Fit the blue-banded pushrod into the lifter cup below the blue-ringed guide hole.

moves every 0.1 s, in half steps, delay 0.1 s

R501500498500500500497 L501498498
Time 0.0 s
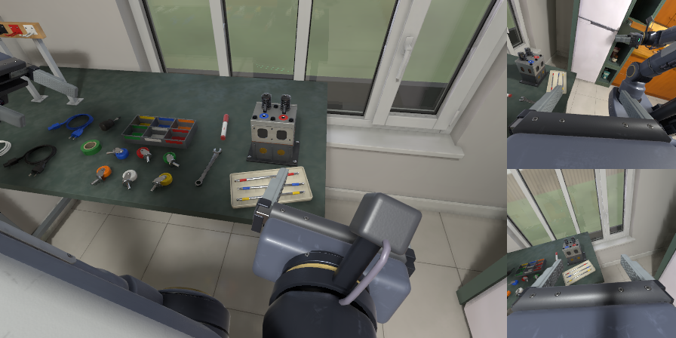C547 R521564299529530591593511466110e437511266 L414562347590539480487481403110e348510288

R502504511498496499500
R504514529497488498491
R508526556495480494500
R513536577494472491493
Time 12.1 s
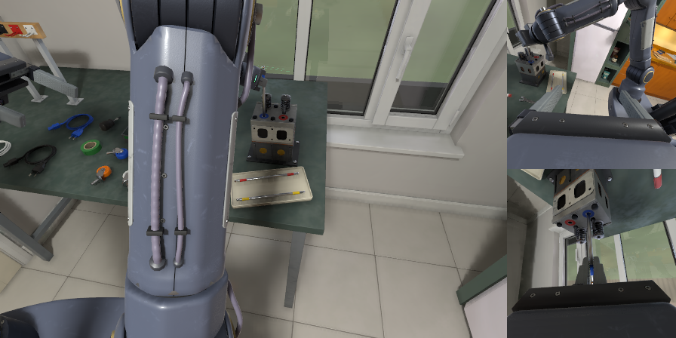C547 R503594413551559562423500563007e487517311 L414562347590539480487481403110e348509287

R499562497
R501544496
R502522497
hold
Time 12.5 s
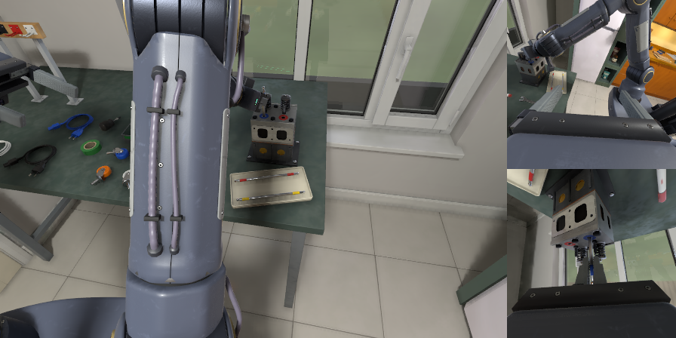C547 R503607413551559562423500563007e484522317 L414562347590539480487481403110e348509287

hold
hold
R498500499
R498504499
R499508497
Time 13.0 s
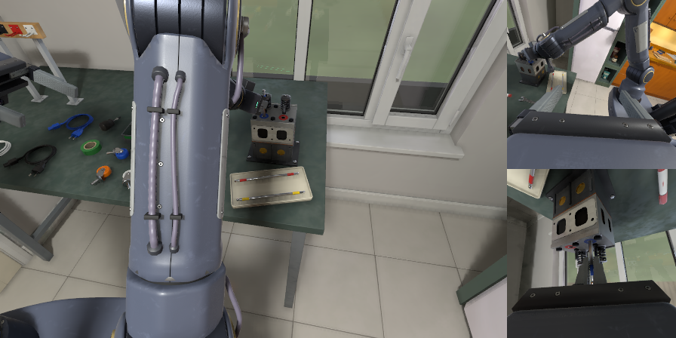C547 R503608413551559562423500563007e484522317 L414562347590539480487481403110e348509287

R499510497
R499510497
R501510498
R501508498
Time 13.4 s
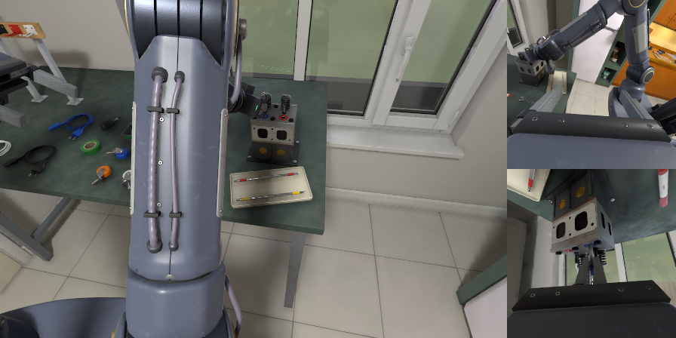C547 R503611413551559562423500563007e484523318 L414562347590539480487481403110e348509287

R499506497
R499506497
R501498498
R501498498
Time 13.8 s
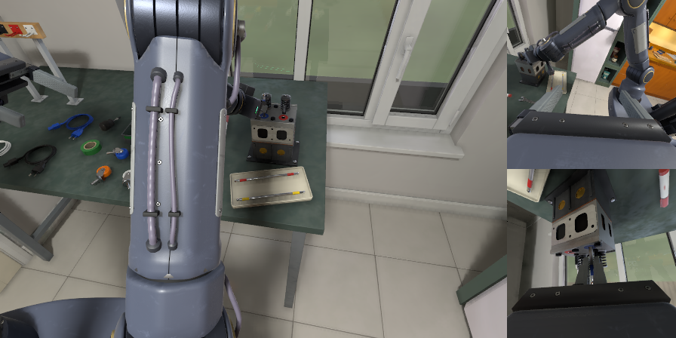C547 R503611413551559563423500563007e483524319 L414562347590539480487481403110e348509287

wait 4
R499498497500500500521
hold
hold
hold
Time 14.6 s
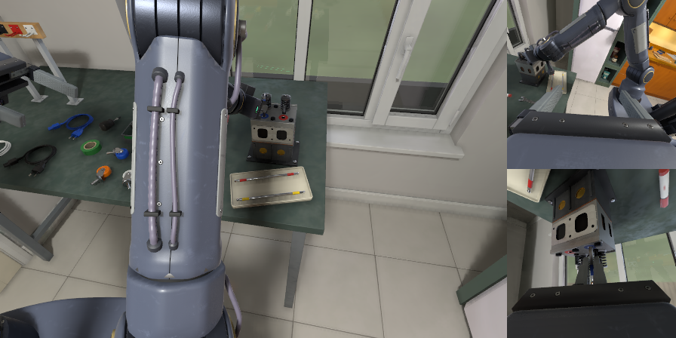C547 R503611413551559562423500563007e483523319 L414562347590539480487481403110e348509287

hold
hold
R498498496
R490486483
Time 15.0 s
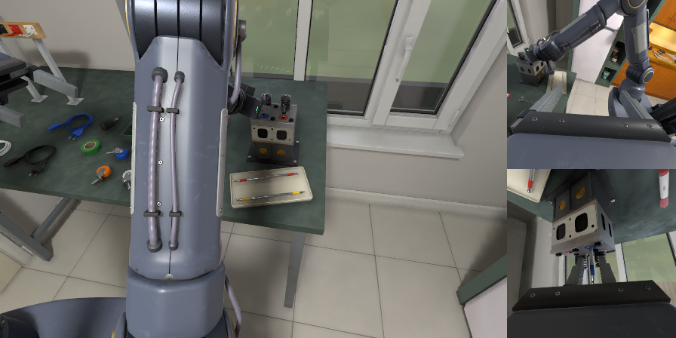C547 R503611413551559562423500563028e483523319 L414562347590539480487481403110e348509287

R476470467
R460450449
R449440436
R454444440
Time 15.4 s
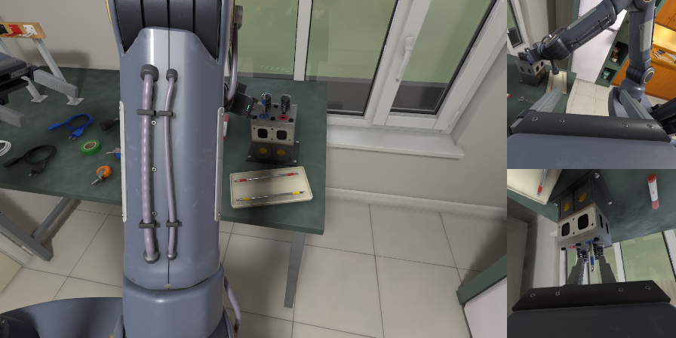C547 R496604405551559563422500563028e483519313 L414562347590539480487481403110e348509287

R464456454
R479474471
hold
hold
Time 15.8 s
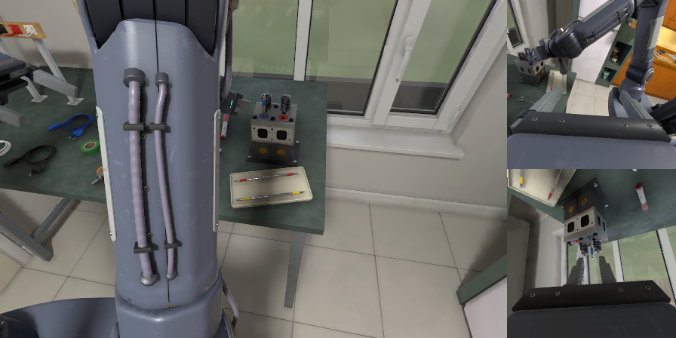C547 R490596397551559563422500563028e483512304 L414562347590539480487481403110e348509288

hold
hold
hold
hold
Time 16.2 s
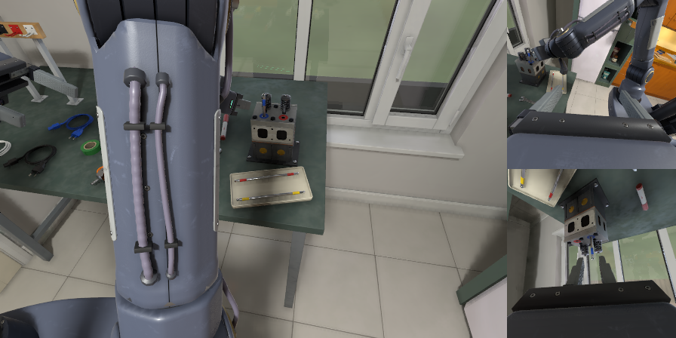C547 R490596397551559562423500563028e483512304 L414562347590539480487481403110e348509288

R501500498
hold
hold
hold
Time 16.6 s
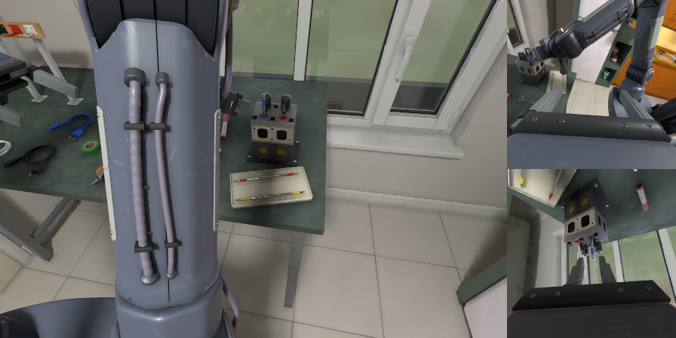C547 R490597397551559562423500563028e483513304 L414562347590539480487481403110e348509287

hold
hold
hold
hold
hold
hold
hold
hold
hold
hold
hold
R501498498
done
